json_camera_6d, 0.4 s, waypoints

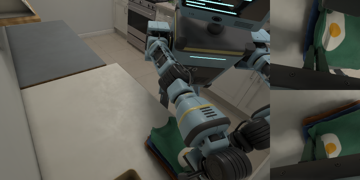R 183 277 554, -16 49 86, -51 -78 35, 7. L 263 245 598, -43 59 69, -52 -78 34, 6. Base. Camera 626, 6 -76 -65
{"right": {"position": [0.183, 0.277, 0.554], "rotation": [-0.843, 0.385, -0.376, -0.515, -0.782, 0.352], "gripper": 0.007}, "left": {"position": [0.263, 0.245, 0.598], "rotation": [-0.737, 0.210, -0.642, -0.520, -0.783, 0.341], "gripper": 0.006}, "base": [0.000, 0.000, 0.000]}

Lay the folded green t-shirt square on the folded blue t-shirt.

{"right": {"position": [0.183, 0.277, 0.554], "rotation": [-0.843, 0.391, -0.371, -0.516, -0.783, 0.348], "gripper": 0.023}, "left": {"position": [0.263, 0.245, 0.598], "rotation": [-0.737, 0.210, -0.642, -0.520, -0.783, 0.342], "gripper": 0.021}, "base": [0.000, 0.000, 0.000]}
